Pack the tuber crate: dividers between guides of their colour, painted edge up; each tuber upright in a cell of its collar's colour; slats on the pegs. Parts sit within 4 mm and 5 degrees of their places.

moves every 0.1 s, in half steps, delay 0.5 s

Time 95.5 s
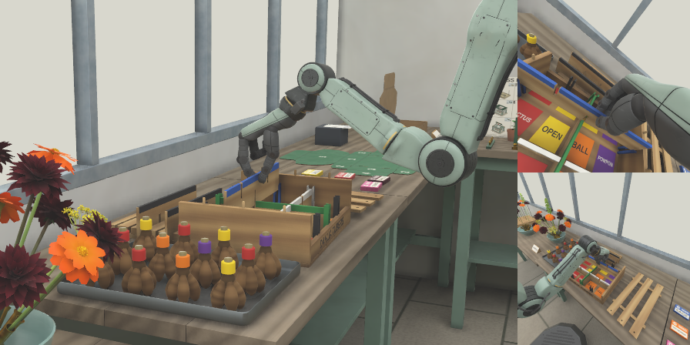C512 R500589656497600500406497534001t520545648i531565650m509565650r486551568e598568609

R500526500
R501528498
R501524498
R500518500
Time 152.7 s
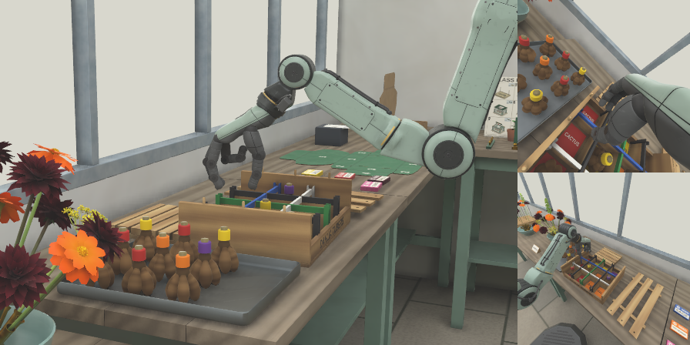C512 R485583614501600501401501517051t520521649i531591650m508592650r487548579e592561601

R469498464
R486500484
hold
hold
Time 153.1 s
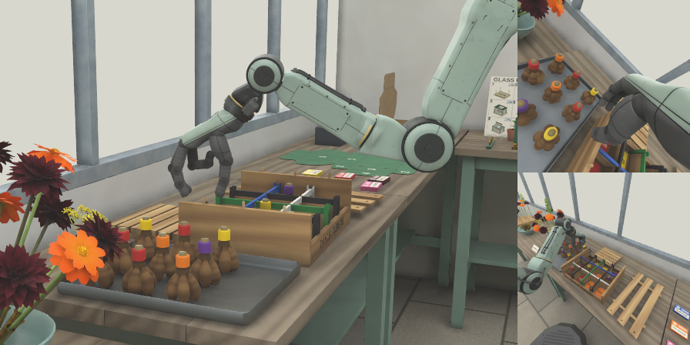C512 R469583597501600501401501517051t520521649i531591650m508592650r487548579e579557596

hold
R498516495t500503500i500498500m500498500
R497532487497502501500t500506500i500495500m500495500
R500546487i500495500
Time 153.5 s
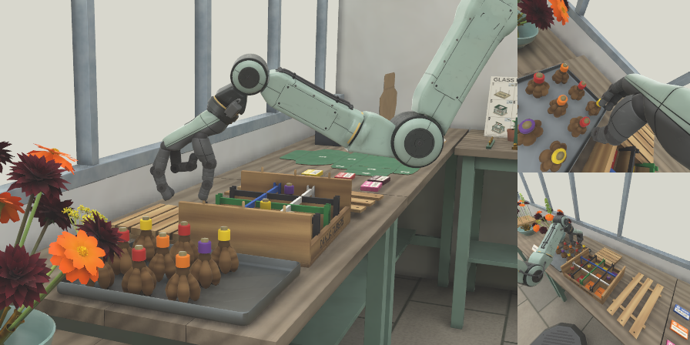C512 R465583592500600500401500517051t520521649i531591650m508592650r487548579e576555594

R499554488t500505500i500494500m500495500
R499552493t500504500i500494500m500495500
R501544498t500504500i500494500m500495500
R500530500t500504500i500494500m500495500
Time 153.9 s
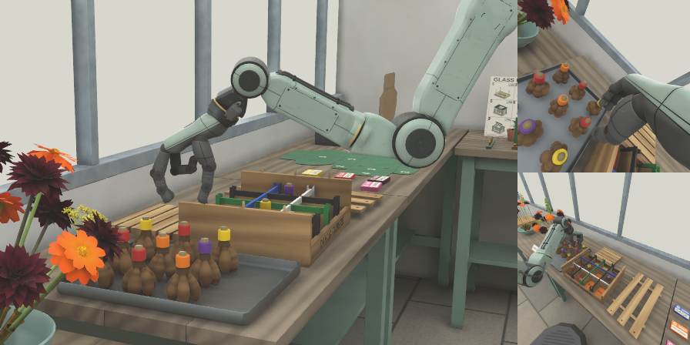C512 R465586591500600499402500517046t520524649i531589650m508589650r487548579e577556594

R500520500t500505500i500494500m500495500
Rt500505500i500494500m500495500
Rt500505500i500494500m500495500
Rt500505500i500494500m500495500
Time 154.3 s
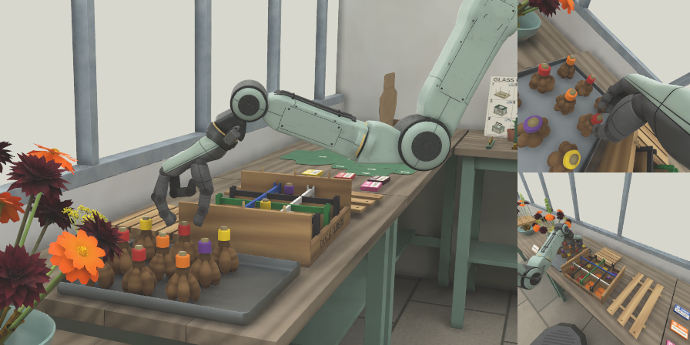C512 R464597589500600499402500517033t520530649i531581650m508583650r487548579e579557594

Rt500502500i500499500m500495500
Rt500500499m500495500
Rm500495500
R500498500t500506499i500496499m500500499
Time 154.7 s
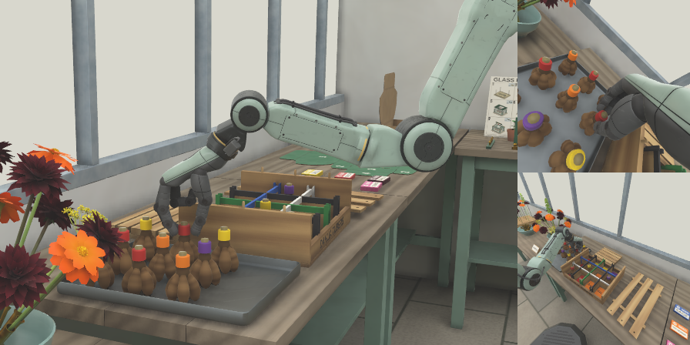C512 R464599589500600499402500517021t520535649i531574650m508576650r487548579e580557594

R500492500t500511498i499494499m500499499r500500498
R500484500t500510498r500500496
R500468500t501509498i499494498m499497498
R500448500m499496498r500500496
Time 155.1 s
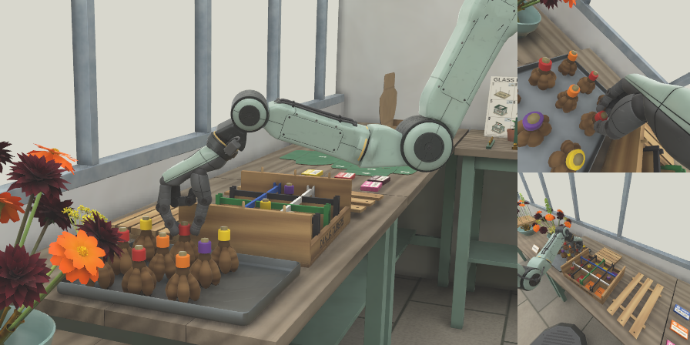C512 R464599589500600499402500517018t520535649i531573650m508571650r487548579e580557594

R500422500t502510498i499494498r500500497
R503404504500498500500t502511497i499493498r500500497
R518400514501496498500t502512497m500496499r500501497
R536410526501494498500r500501497
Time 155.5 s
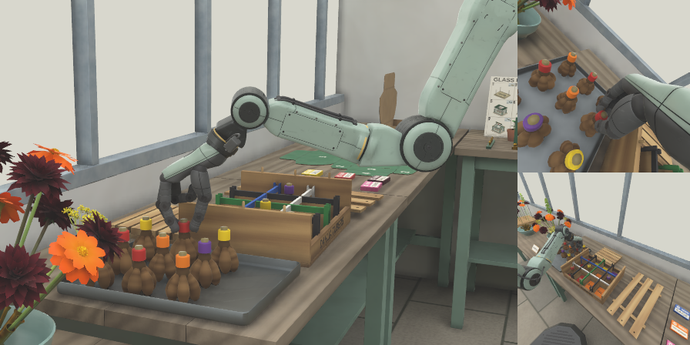C512 R464596589499600499402500518016t519537649i531572651m508572650r487548576e579557594

R560436540501490498500i498492497r500501497
R579460552499486497500r500501497
R590484558498486499500t503512497m500496498r500501498
R590496560500486500500
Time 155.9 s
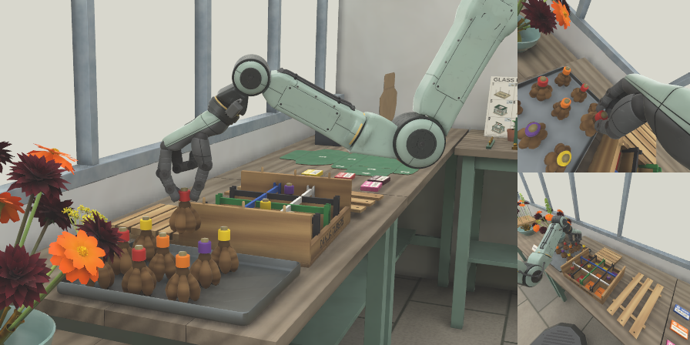C512 R466577591499600499401499516015t519538649i532572651m508572649r487549572e575555594

R591502558501484498500r500502499
R591504558499484497500
R592504561499484497500
R592502561501484498500
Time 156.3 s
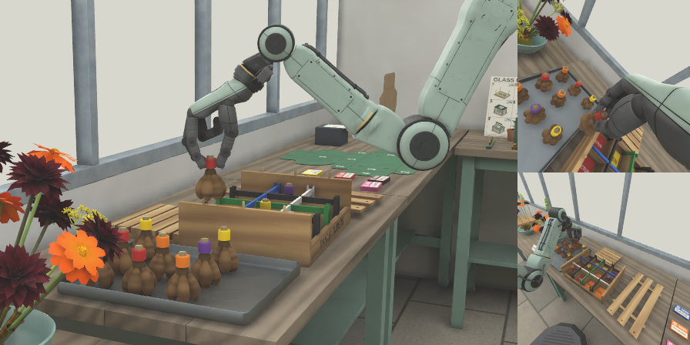C512 R482567601499600499400499508015t519538649i531572650m508571649r487550568e583559599

R590502560501484498500
R589506559501486498500
R579520552500488496500
R564532542500490496500
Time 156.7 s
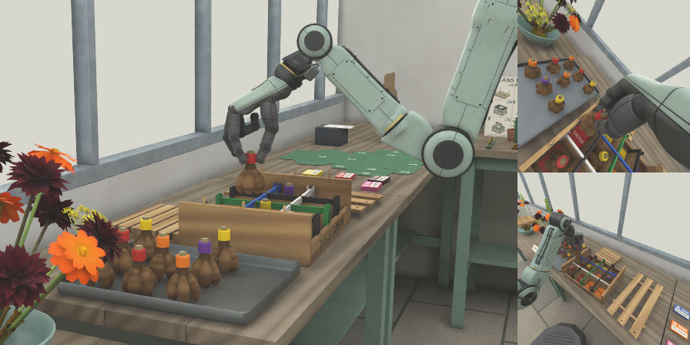C512 R502567614499600499400498496015t519538649i531572650m508571649r487552567e598563602

R539538525501494498500
R516536508
R504522502501498498500
R500508500
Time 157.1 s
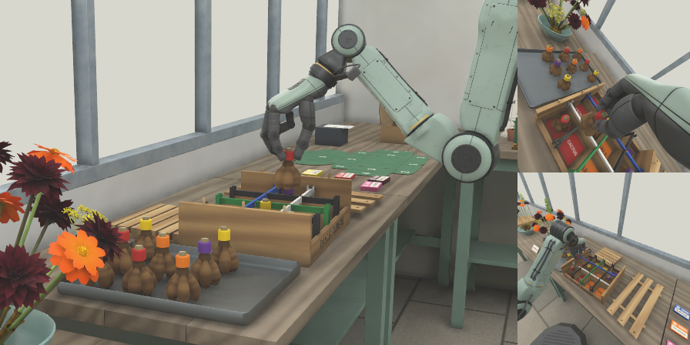C512 R520569626499600499401499485015t519538649i531572650m508571649r487552567e609564602

hold
hold
R500518500
R498540499501500498500
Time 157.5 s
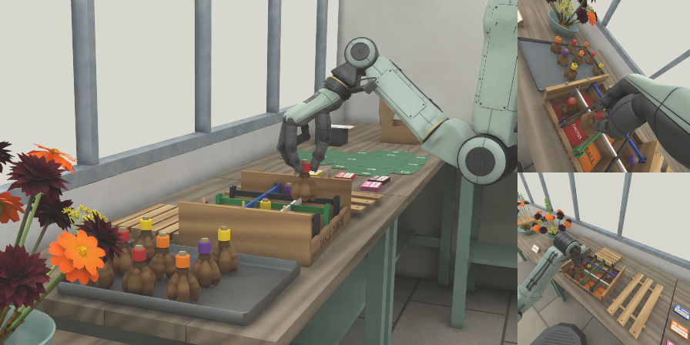C512 R526576629499600499402499482015t519538649i531572650m508571649r487552567e614565599

R498564499
R500578500
R503574499
R501560498
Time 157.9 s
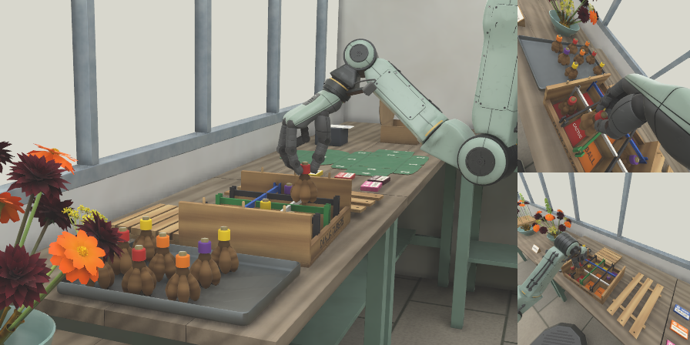C512 R525577629500600499402500482015t519538649i531572650m508571649r487552567e615565599

R500540500
R500522500
hold
Rt502508498m500499500
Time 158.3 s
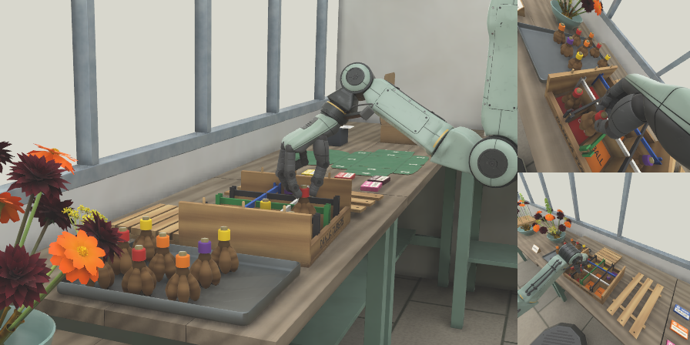C512 R525593629501600500402501482015t519538649i531572650m508571649r487552567e621565595

hold
hold
R500502500t501505499i499496499
Rt500501500i500501500m500499500
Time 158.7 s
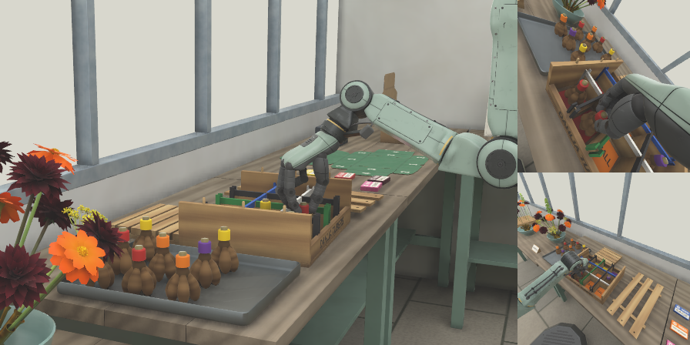C512 R525598629500600500402500482015t519538649i531572650m508571649r487552567e622565594

Rt500499500m500501500
Ri500501500
Ri500501500m500502500
Rt500499500i500501500m500502500
R500498500t500495500i500505500m500506500r500500501
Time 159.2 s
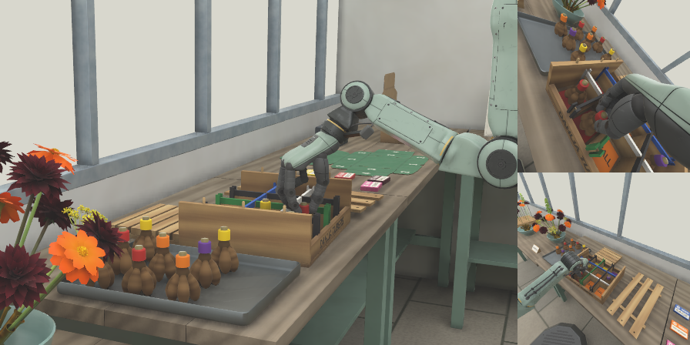C512 R525598629500600500402500482017t519536649i531573650m508571650r487552567e623565594

R500490500t501492500i500509500m500509500r500498505
R500470500t500491499i500511499m500511500r500499506
R497452496t500491500i499511500m500511501r500499506
R486436479t500492500i499509500m500509500r500499506
R472432458t500496500r500498505
R456454437i500502500r500498504
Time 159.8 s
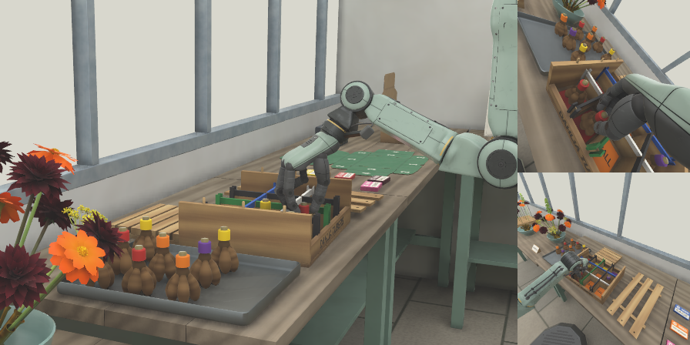C512 R525598629500600500402500482029t519531649i531579650m508578649r487551569e622565594

R445482420
R440496411
R440500411r500500501
R440500411
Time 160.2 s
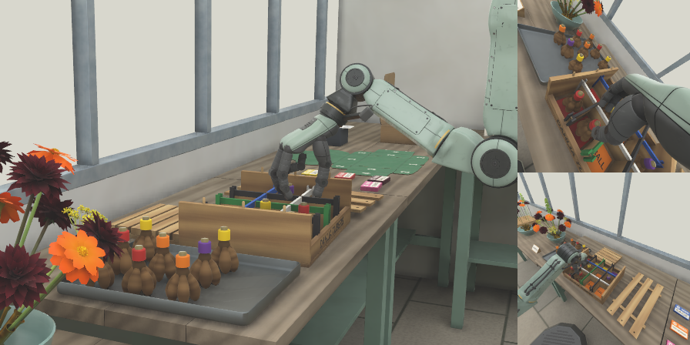C512 R522585625500600500402500482050t519521649i530591650m508590650r487549577e618565597

R440500411
R440500411
R440500411
R439500412
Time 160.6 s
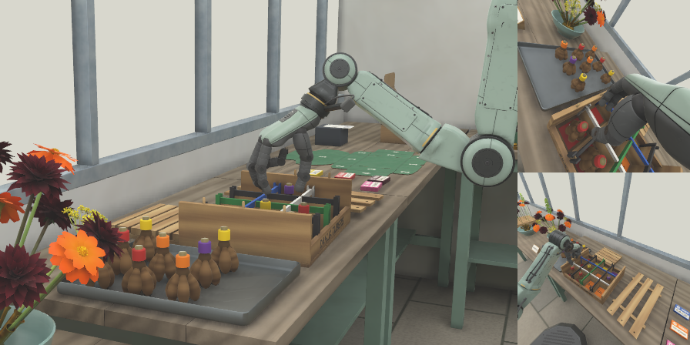C512 R510583606501600500402501482051t519521649i530591650m508591650r487548579e612565598

R439502412
R440502411
R440500411
R440500411
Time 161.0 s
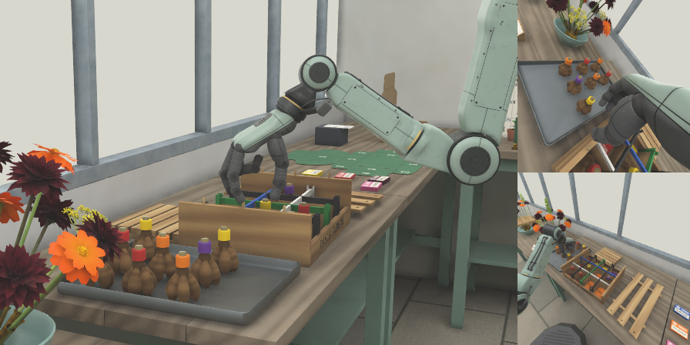C512 R497582586501600500402501482051t519521649i530591650m508591650r487548580e601564596

R441500413
R445500420
R450500427
R462502447
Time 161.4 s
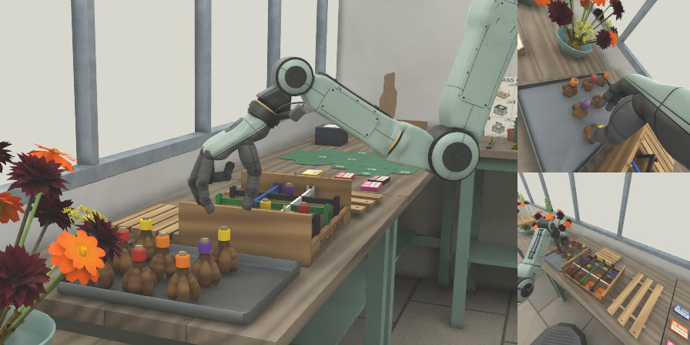C512 R483583567501600500402501482051t519521649i530591650m508591650r487548580e589560590

R475500465
R488500485
hold
hold
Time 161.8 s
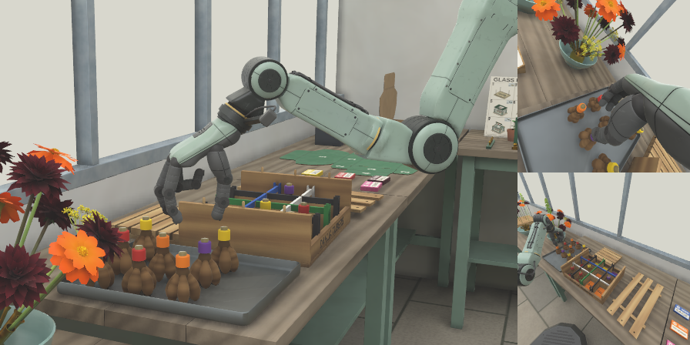C512 R471582549501600500402501482051t519521649i530591650m508591650r487548580e577555583

hold
R502516496t500502500i500498500m500499500
R505534491t500505500i500495500m500496500
R506548489i500495500
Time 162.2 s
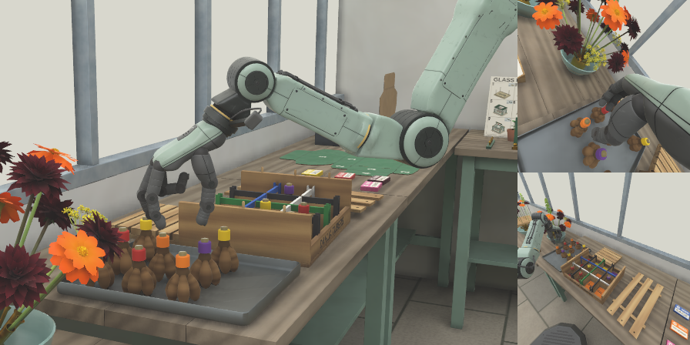C512 R468582544501600500402501482051t519521649i530591650m508591650r487548580e573553580

R505554491t500504500i500495500m500496500
R503552495499502502500t500504500i500495500m500496500
R501544498i500495500m500496500
R500532500t500504500i500495500m500496500
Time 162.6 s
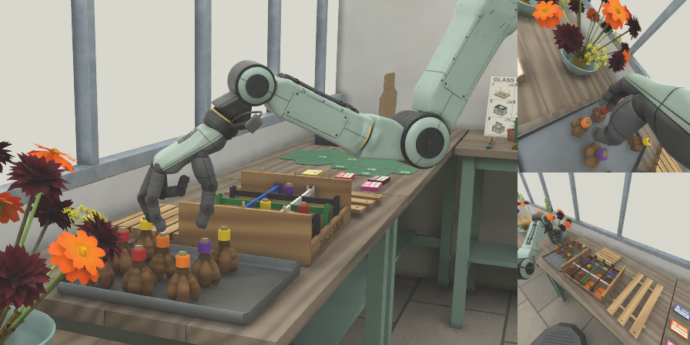C512 R468586543501600500402501482047t519523649i530589650m508590650r487548580e575554580

R500520500t500504500i500495500m500496500
Rt500504500i500495500m500496500
Rt500504500i500495500m500496500
Rt500504500i500494500m500496500
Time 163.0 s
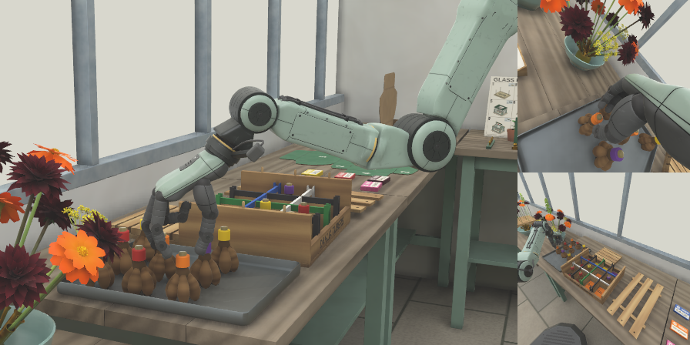C512 R469597542500600500402500483036t519528649i530582650m508584650r487548580e577555581

Rt500504500i500494500m500496500
Rt500504500i500494500m500496500
Rt500499500i500499499m500496500
Ri500500499m500496500
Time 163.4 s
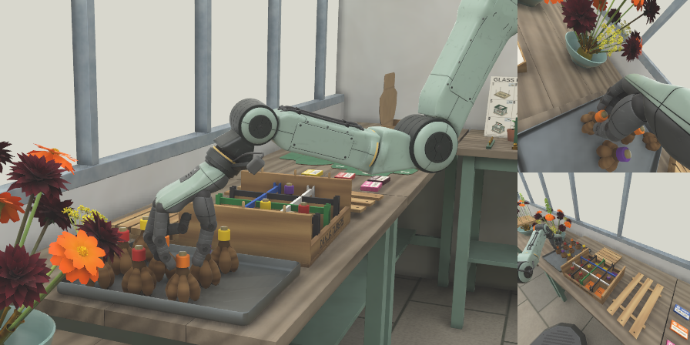C512 R469600542500600500402500483026t520533649i530576650m508579650r487548580e578555581

R500500500m500496500
R500498500m500496500
R500496500t500501500m500495500
R500490500m500495500
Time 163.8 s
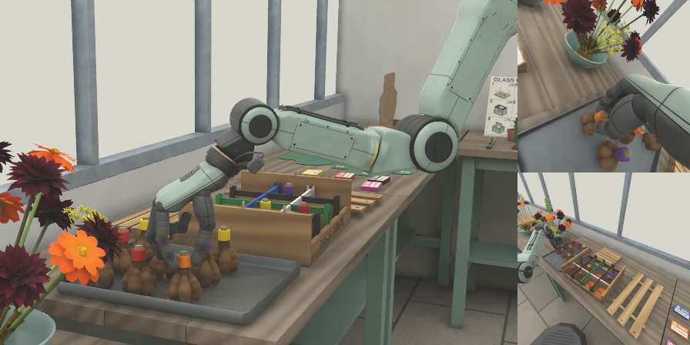C512 R469600542500600499402500483019t519534649i531572651m508574650r487548580e578555581

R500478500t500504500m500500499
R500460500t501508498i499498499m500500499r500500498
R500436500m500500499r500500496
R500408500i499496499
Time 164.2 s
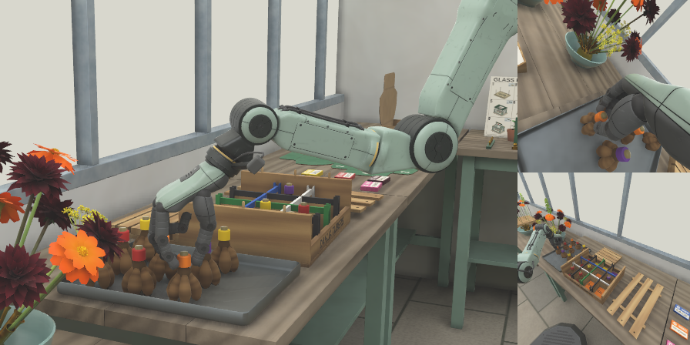C512 R469599542500600500402500483018t519533649i531572650m508569650r487548580e578555581

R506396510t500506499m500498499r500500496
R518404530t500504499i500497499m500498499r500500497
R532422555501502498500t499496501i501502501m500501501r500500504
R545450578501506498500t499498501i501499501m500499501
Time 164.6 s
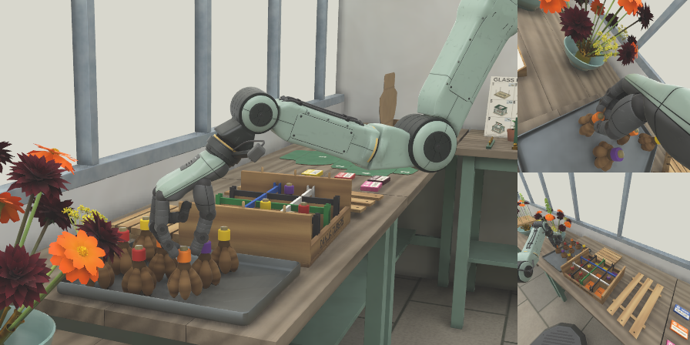C512 R469591542500600499402499483014t520537648i531573650m508568649r487548578e577554580

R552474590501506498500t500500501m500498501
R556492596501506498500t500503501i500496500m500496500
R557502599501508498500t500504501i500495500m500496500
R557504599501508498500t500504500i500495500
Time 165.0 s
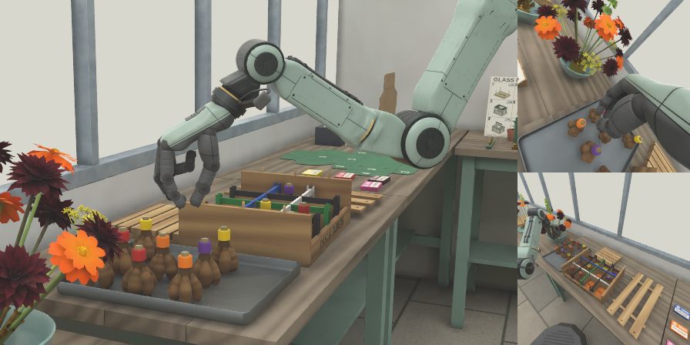C512 R473570548499600499401499483006t520542647i530569649m508566648r487548575e574554581

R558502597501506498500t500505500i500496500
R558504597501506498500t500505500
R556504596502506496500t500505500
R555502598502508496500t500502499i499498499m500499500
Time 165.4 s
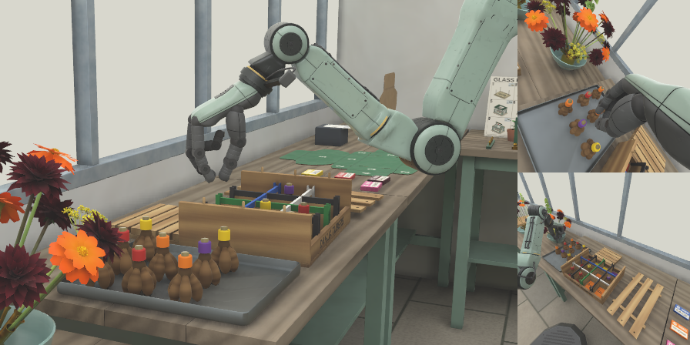C512 R485567568499600499401499489003t520543649i531566650m508563649r487548579e584559589

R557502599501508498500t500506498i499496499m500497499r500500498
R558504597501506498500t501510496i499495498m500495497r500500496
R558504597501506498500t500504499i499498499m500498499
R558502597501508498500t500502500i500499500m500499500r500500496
